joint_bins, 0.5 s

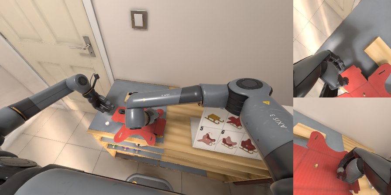R joints 80 21 -89 100 -132 97 -52, 421 53 86, 0 0 -100, 87 -50 0, 14, tips 16 32 124, 25 62 124, 6 62 124, -14 43 56. L joints 13 71 -27 87 -82 77 -96, 466 285 97, -14 -87 -46, -7 -46 89, 29, tips 17 -23 123, 26 -69 124, 6 -70 125, -13 -40 67. Torso joints 637. Base. Head 10 50. Camera 126 13 648, 63 11 -77, 17 -99 0

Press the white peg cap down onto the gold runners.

131 130 131 131 131 130 127 54 127 115 131 128 136 129 128 135 130 128 128 128 128 128 128 128 128 128 128 79 128 128 128 128 128 128 128 128 128 128 128 128 128 128 128 128 128 128
